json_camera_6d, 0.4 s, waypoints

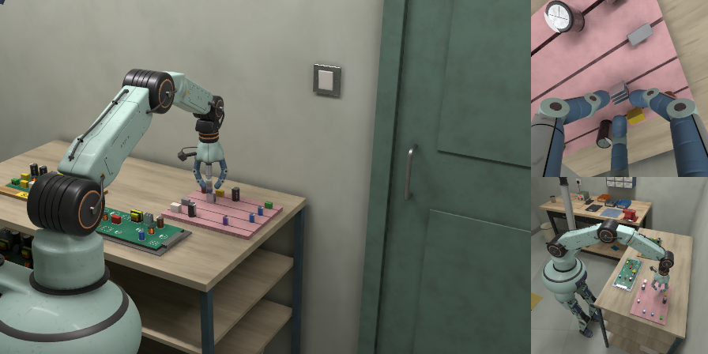R -169 27 2053, -1 92 39, -2 -39 92, 27, tips 0 -21 146, 18 10 146, -19 11 147. Base. Camera 918, 1 -92 -40
{"arm": {"position": [-0.169, 0.027, 2.053], "rotation": [-1.000, 0.000, -0.018, -0.017, -0.391, 0.920], "gripper": 0.027, "thumb": [0.000, -0.021, 0.146], "index": [0.018, 0.010, 0.146], "middle": [-0.019, 0.011, 0.147]}, "base": [0.000, 0.000, 0.000]}

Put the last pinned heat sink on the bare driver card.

{"arm": {"position": [-0.169, 0.052, 2.063], "rotation": [-1.000, 0.001, -0.018, -0.017, -0.392, 0.920], "gripper": 0.027, "thumb": [0.000, -0.021, 0.146], "index": [0.019, 0.010, 0.146], "middle": [-0.019, 0.011, 0.147]}, "base": [0.000, 0.000, 0.000]}
